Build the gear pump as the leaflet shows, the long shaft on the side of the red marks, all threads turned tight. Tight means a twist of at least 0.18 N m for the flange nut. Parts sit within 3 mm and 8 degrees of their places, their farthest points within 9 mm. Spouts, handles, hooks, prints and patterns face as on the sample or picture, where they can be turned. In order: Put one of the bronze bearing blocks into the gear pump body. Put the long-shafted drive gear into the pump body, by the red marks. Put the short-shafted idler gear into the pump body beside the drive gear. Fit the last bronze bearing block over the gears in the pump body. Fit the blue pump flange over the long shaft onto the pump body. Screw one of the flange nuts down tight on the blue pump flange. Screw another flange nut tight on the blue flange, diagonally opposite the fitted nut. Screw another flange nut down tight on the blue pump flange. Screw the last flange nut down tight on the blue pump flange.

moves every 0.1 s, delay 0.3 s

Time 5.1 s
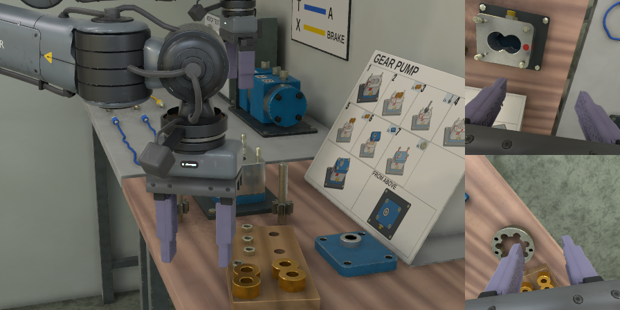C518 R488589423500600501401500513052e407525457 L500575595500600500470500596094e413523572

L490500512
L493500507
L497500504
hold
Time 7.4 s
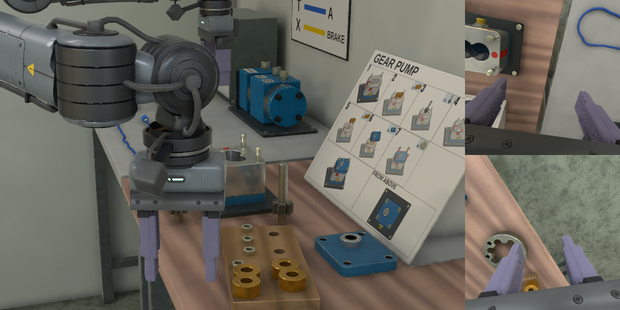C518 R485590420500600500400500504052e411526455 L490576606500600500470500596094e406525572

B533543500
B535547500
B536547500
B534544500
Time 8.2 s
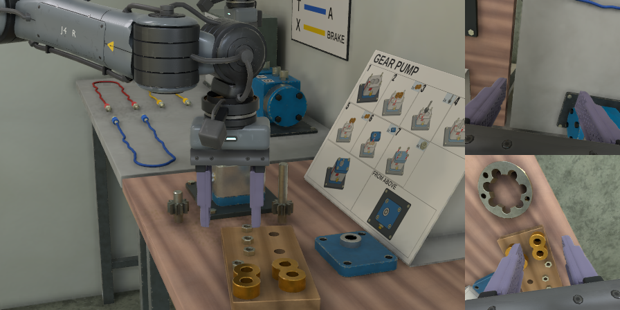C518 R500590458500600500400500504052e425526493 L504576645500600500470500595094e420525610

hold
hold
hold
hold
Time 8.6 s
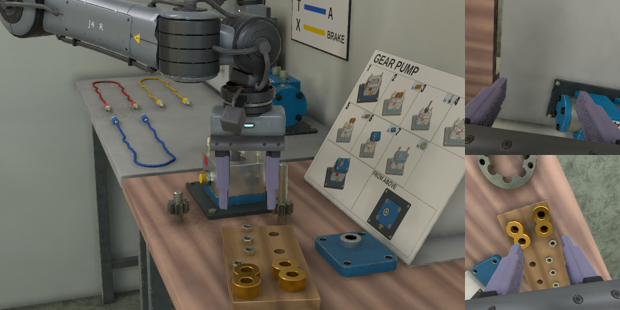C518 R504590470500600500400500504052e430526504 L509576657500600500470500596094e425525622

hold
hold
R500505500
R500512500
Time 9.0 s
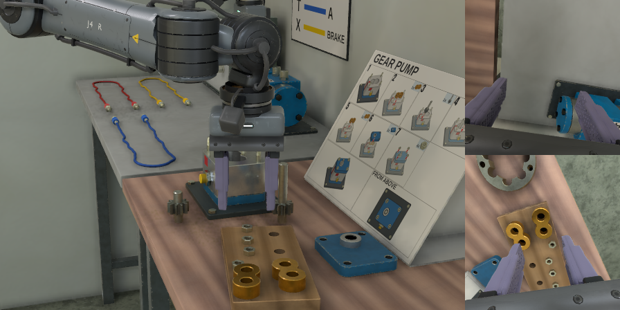C518 R504590469500600500400500504052e430526504 L508576656500600500470500596094e424525622

R500522499
R501530499
R500534499
R499533500
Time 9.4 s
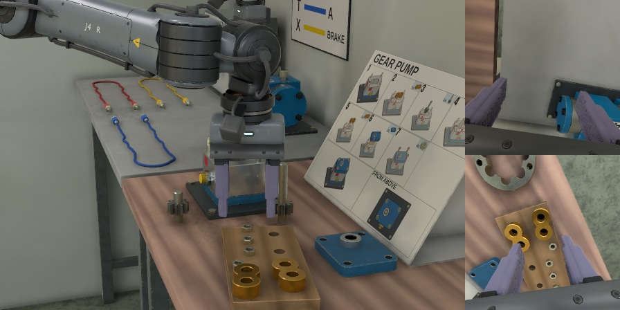C518 R504594469500600500400500504052e428526500 L508576656500600500470500596094e424525622

R499525500
R500515500
R500506500
R500501500
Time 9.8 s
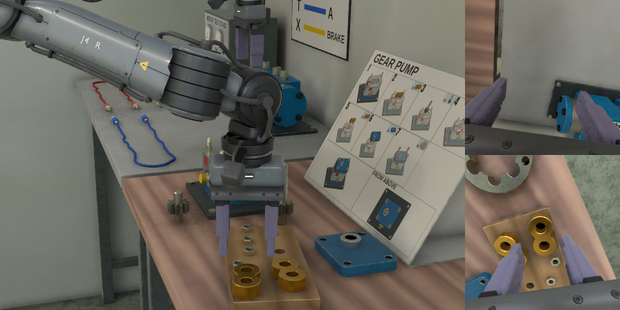C518 R504609469500600500400500504052e424524483 L508576656500600500470500596094e424525622

hold
hold
R500503500500500500496
R500507500
R500510500
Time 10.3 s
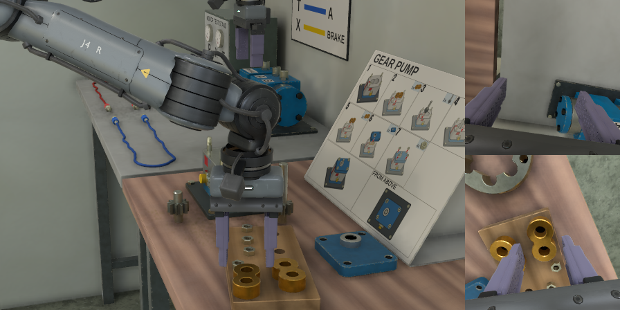C518 R504611469500600500400500504052e424523480 L508576656500600500470500596094e424525622

R501511500
R501509499
R500507499
hold
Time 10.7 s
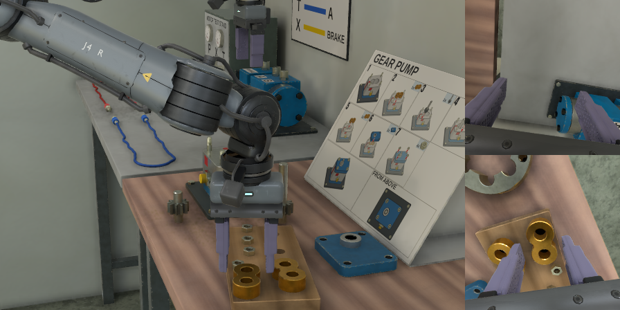C518 R504614469500600500400500504052e425523478 L508576656500600500470500596094e424525622

hold
R500500500
R500500500500499500460
R500500500500499500460
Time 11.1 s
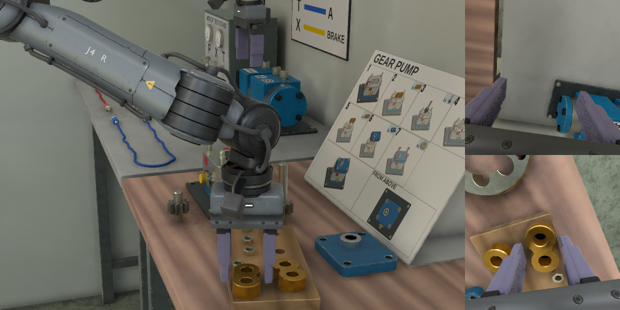C518 R504617469500600500400500504048e426523477 L508576656500600500470500596094e424525622

R500500500500500500460
hold
hold
R500500500500500500460
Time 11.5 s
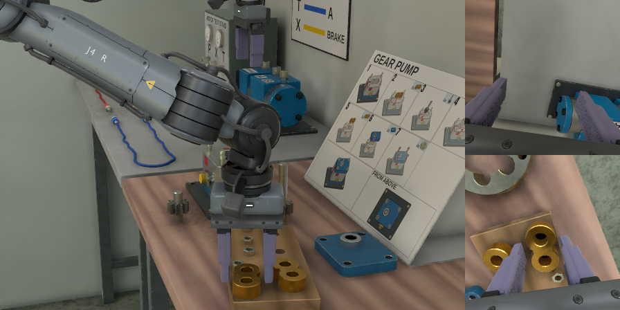C518 R504617469500600500400500503048e426523476 L508576656500600500470500596094e424525622

hold
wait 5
R500493500
R500485502
R501476507
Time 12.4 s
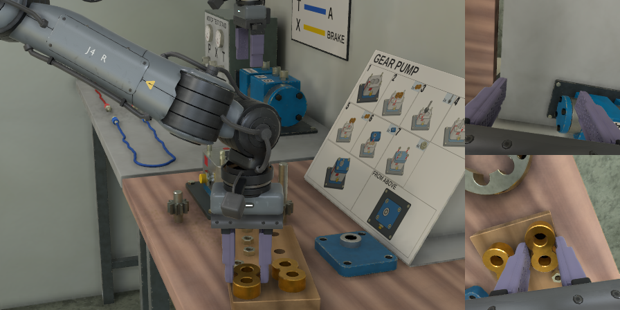C518 R504617469500600500400500503037e426523476 L508576656500600500470500596094e424525622

R500470516500499500500e492503523
R499473528500497500500e491502523
R499481540500496500500e491500517
R498486548500495500500
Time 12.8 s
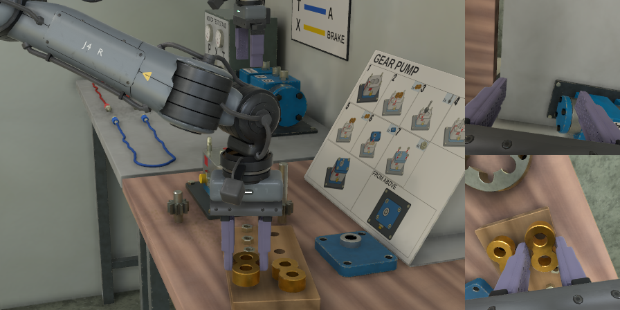C518 R504611470500600500400500503037e424523479 L508576656500600500470500596094e424525622

R498487552500495500500
R497488553500495500500
R498488553501495500500
R498488553501495500500
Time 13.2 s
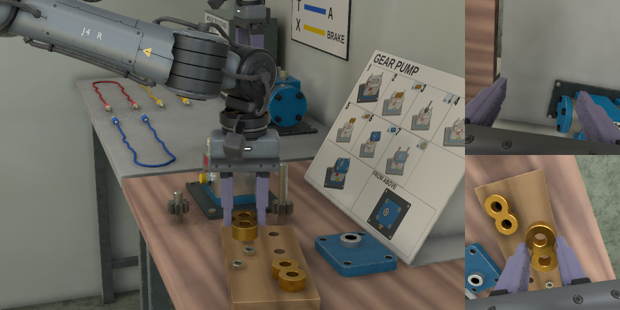C518 R503602487500600500400500497037e420523487 L508576656500600500470500596094e424525622

R499487553500495500500
R499487553500494500500
R498488553501494500500
R497488554501495500500
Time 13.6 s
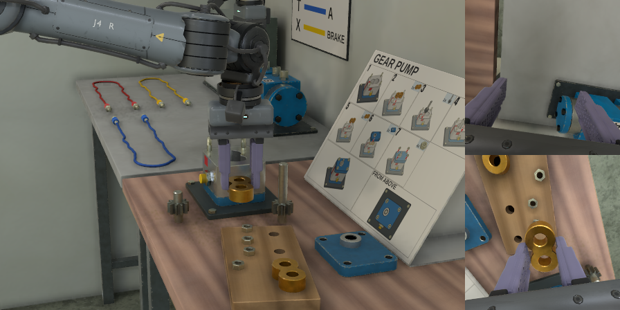C518 R502597510500600500401500489037e420523486 L508576656500600500470500596094e424525622

R497489554500495500500
R498491554500495500500
R499494553500495500500
R498498551501495500500
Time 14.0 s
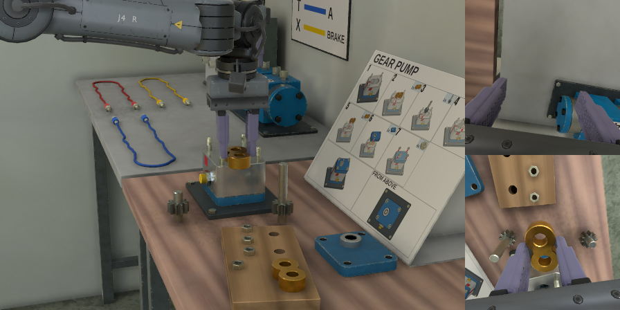C518 R501592534500600500402500481037e427525487 L508576656500600500470500596094e424525622

R498502546501496500500
R498510534500497500500
R499518522500498500500
R500519510
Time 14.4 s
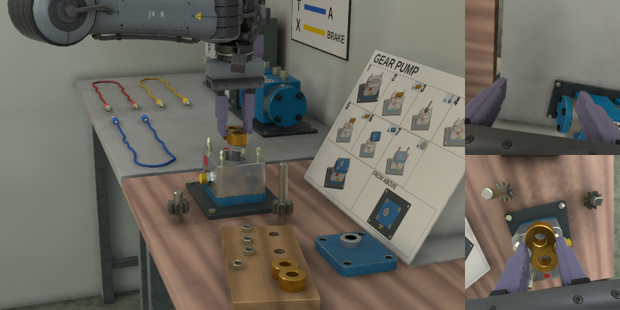C518 R500590558500600500404500473037e439527494 L508576656500600500470500596094e424525622

R500514504
R500507501
hold
hold
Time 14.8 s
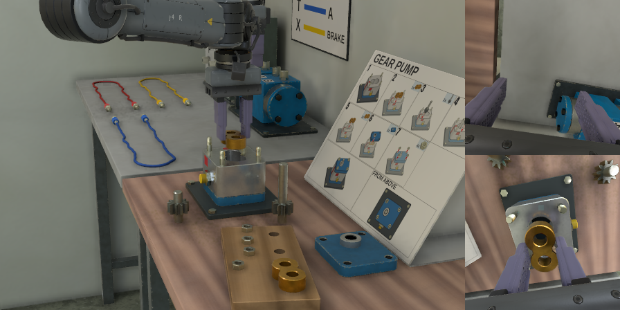C518 R499596569500600499404500470037e448527498 L508576656500600500470500596094e424525622

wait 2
R500502499
R500504499
R501505499
R501505500
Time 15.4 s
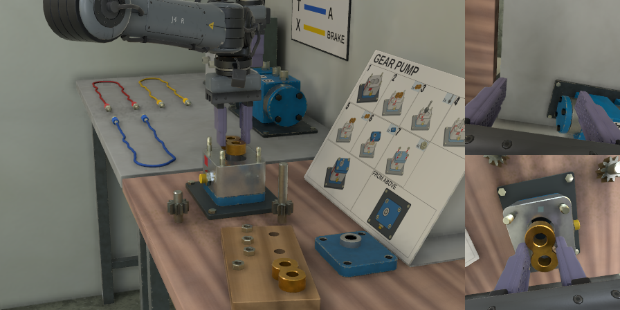C518 R499599569500600500404500471037e449527498 L508576656500600500470500596094e424525622

R500506500
R500506500
R500505500
R500504500
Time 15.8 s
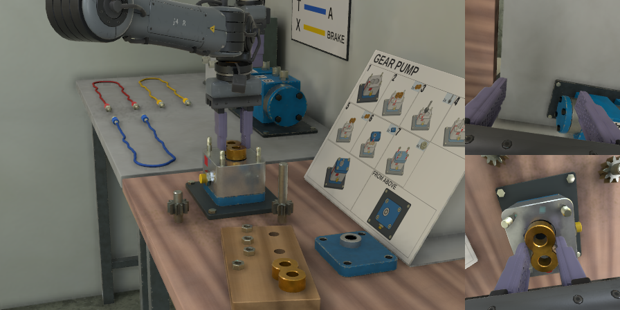C518 R499601569500600500404500471037e450527497 L508576656500600500470500596094e424525622

R500502500
hold
hold
R500500500500500500511
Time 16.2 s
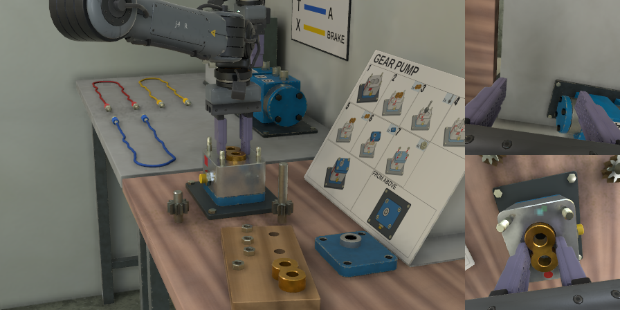C518 R499604569500600500404500471037e451527497 L508576656500600500470500596094e424525622

hold
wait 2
R500500500
hold
hold
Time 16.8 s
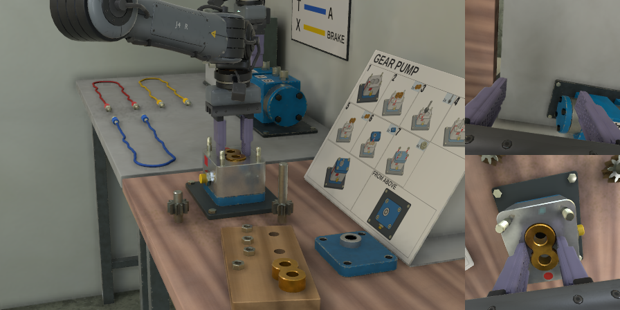C518 R499604569500600500404500471047e451527497 L508576656500600500470500596094e424525622

hold
hold
R500494500
R501486499
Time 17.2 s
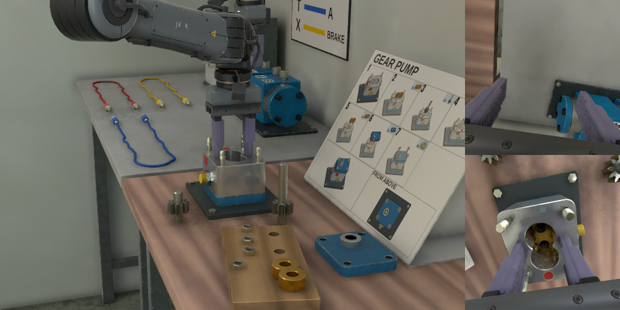C518 R499604569500600500404500471048e451527497 L508576656500600500470500596094e424525622

R503477497
R505473492500500500482
R511476484
R518483475
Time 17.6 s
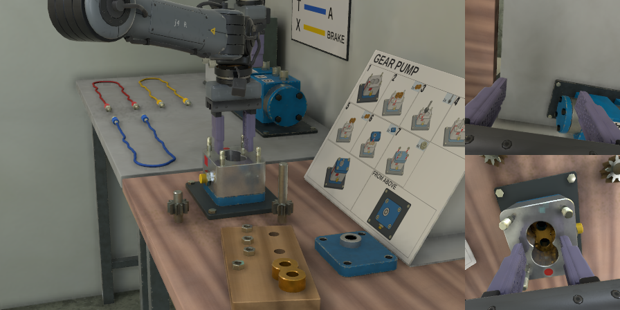C518 R499601569500600500404500471048e450527497 L508576656500600500470500596094e424525622

R525489467
R529493462
R530495462
R527498465
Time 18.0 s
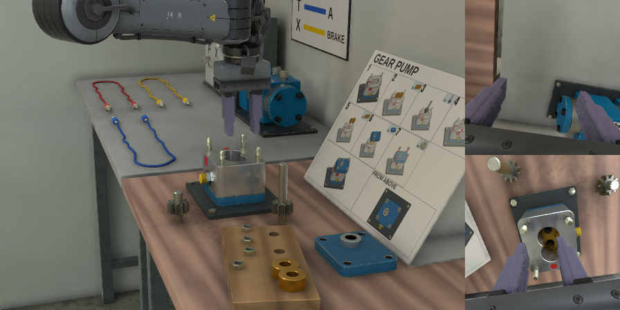C518 R504591562500600500404500471032e444527497 L508576656500600500470500596094e424525622

R521503473
R514509482
R507512491
R503512496500500500500
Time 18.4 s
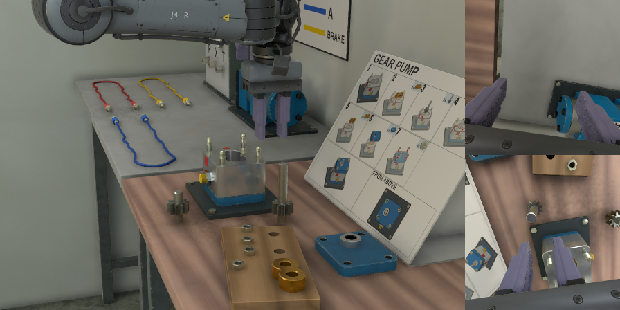C518 R517589545500600500404500471030e443527498 L508576656500600500470500596094e424525622

R501508499
R500503500
hold
hold
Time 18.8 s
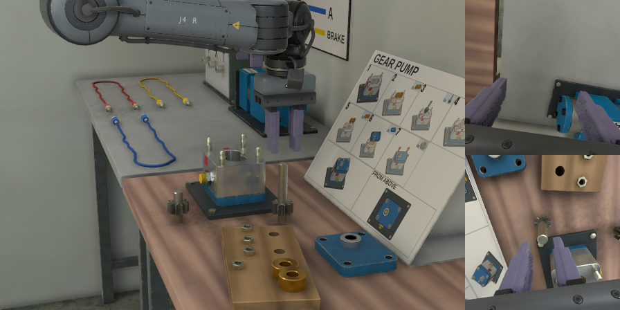C518 R521594540500600500404500470030e446527496 L508576656500600500470500596094e424525622

R500504499500500500496
R500509499
R500511500
R500512500
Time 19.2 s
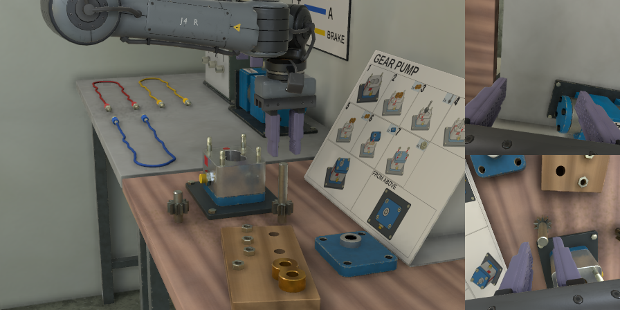C518 R521595540500600500404500470030e447527496 L508576656500600500470500596094e424525622

R500513500
R500513500
R500511500
R500509500
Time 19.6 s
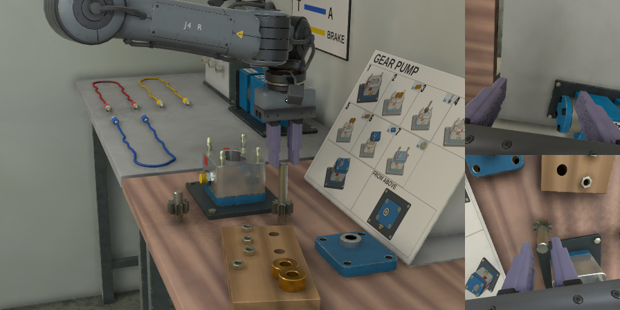C518 R521600540500600500404500470026e448527493 L508576656500600500470500596094e424525622

hold
hold
R500500500
R500500500500500500474
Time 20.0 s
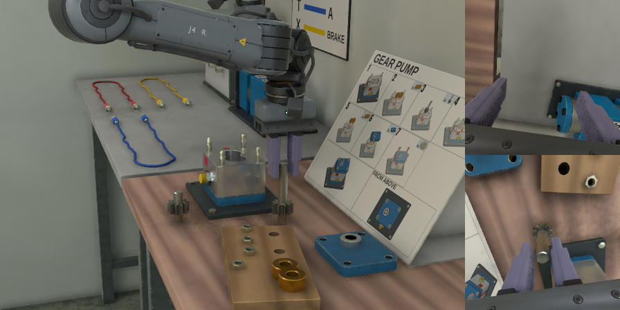C518 R521604540500600500404500470026e451527492 L508576656500600500470500596094e424525622

hold
hold
hold
hold
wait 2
